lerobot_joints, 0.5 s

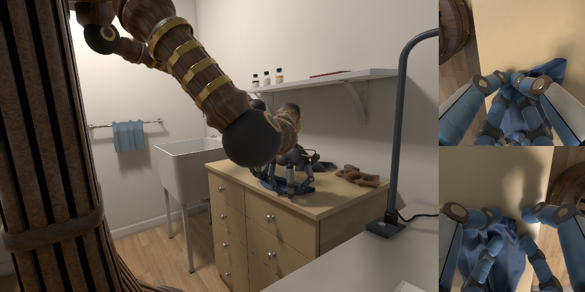R joints 61 37 -93 101 37 -97 -98, 594 -230 165, 0 0 -100, -70 71 0, 46, tips 0 -32 179, 33 0 179, 0 33 179, -32 0 178. L joints 16 75 -115 89 73 -65 -55, 605 -42 187, 0 0 -100, 71 70 0, 0, tips 0 8 181, 10 -2 181, -2 -9 183, -14 -2 181. Torso joints 463. Base. Camera 0 -781 494, 48 86 -18, 86 -50 -7
{"right_j1.pos": 61.4, "right_j2.pos": 37.3, "right_j3.pos": -92.5, "right_j4.pos": 100.9, "right_j5.pos": 37.3, "right_j6.pos": -97.1, "right_j7.pos": -97.6, "right_grip.pos": 23, "right_thumb_x.pos": 0.0, "right_thumb_y.pos": -32.4, "right_thumb_z.pos": 178.6, "right_index_x.pos": 32.8, "right_index_y.pos": -0.2, "right_index_z.pos": 178.9, "right_middle_x.pos": -0.2, "right_middle_y.pos": 32.9, "right_middle_z.pos": 178.7, "right_ring_x.pos": -32.3, "right_ring_y.pos": 0.0, "right_ring_z.pos": 178.5, "left_j1.pos": 15.6, "left_j2.pos": 74.6, "left_j3.pos": -115.1, "left_j4.pos": 89.1, "left_j5.pos": 73.4, "left_j6.pos": -65.4, "left_j7.pos": -54.7, "left_grip.pos": 0, "left_thumb_x.pos": 0.0, "left_thumb_y.pos": 8.5, "left_thumb_z.pos": 180.8, "left_index_x.pos": 10.5, "left_index_y.pos": -1.6, "left_index_z.pos": 181.1, "left_middle_x.pos": -1.8, "left_middle_y.pos": -9.2, "left_middle_z.pos": 182.7, "left_ring_x.pos": -13.9, "left_ring_y.pos": -2.0, "left_ring_z.pos": 180.8, "t1.pos": 463.4, "forward.pos": 0.0, "left.pos": 0.0, "turn_left.pos": 0.0}

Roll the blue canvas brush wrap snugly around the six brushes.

{"right_j1.pos": 61.1, "right_j2.pos": 37.3, "right_j3.pos": -92.4, "right_j4.pos": 100.4, "right_j5.pos": 37.2, "right_j6.pos": -96.7, "right_j7.pos": -97.7, "right_grip.pos": 16, "right_thumb_x.pos": 0.0, "right_thumb_y.pos": -24.8, "right_thumb_z.pos": 178.4, "right_index_x.pos": 24.2, "right_index_y.pos": -0.2, "right_index_z.pos": 178.9, "right_middle_x.pos": 0.0, "right_middle_y.pos": 24.2, "right_middle_z.pos": 178.7, "right_ring_x.pos": -25.4, "right_ring_y.pos": 0.0, "right_ring_z.pos": 178.4, "left_j1.pos": 15.6, "left_j2.pos": 74.7, "left_j3.pos": -115.0, "left_j4.pos": 89.1, "left_j5.pos": 73.4, "left_j6.pos": -65.4, "left_j7.pos": -54.7, "left_grip.pos": 0, "left_thumb_x.pos": 0.0, "left_thumb_y.pos": -4.9, "left_thumb_z.pos": 173.3, "left_index_x.pos": -7.3, "left_index_y.pos": 0.0, "left_index_z.pos": 170.6, "left_middle_x.pos": -0.1, "left_middle_y.pos": 9.2, "left_middle_z.pos": 172.7, "left_ring_x.pos": 3.3, "left_ring_y.pos": -0.4, "left_ring_z.pos": 171.1, "t1.pos": 463.0, "forward.pos": 0.2, "left.pos": -0.1, "turn_left.pos": 0.0}
